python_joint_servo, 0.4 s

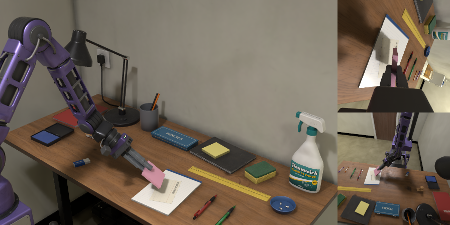R joints -8 34 -10 128 -102 36 67, 483 -169 85, 37 -65 -66, 33 -58 75, 9. Torso joints 44. Camera -397 -1036 912, 67 59 -45, 65 -76 -2
arm.servo_j([-0.131, 0.585, -0.178, 2.235, -1.780, 0.631, 1.165])
arm.gripper.move(0.009)
torso.move(0.044)

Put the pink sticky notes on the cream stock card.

arm.servo_j([-0.010, 0.660, -0.204, 2.061, -1.566, 0.487, 0.902])
arm.gripper.move(0.006)
